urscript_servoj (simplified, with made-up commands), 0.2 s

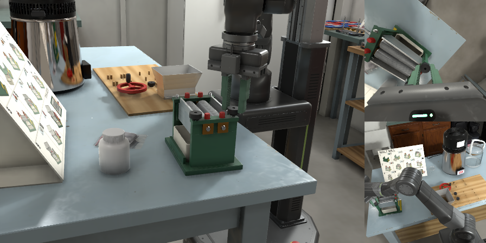R joints -62 47 53 0 80 -156, 414 520 975, 0 0 -100, -62 79 0, 25. Torso joints 398. Base. Camera 823 1241 1256, -35 -86 -36, -93 37 3
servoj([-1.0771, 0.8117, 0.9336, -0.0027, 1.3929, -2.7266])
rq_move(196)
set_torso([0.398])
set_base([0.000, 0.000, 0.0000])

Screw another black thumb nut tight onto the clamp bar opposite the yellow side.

servoj([-1.0779, 0.8138, 0.9319, -0.0031, 1.3950, -2.3070])
rq_move(254)
set_base([0.000, 0.000, 0.0002])
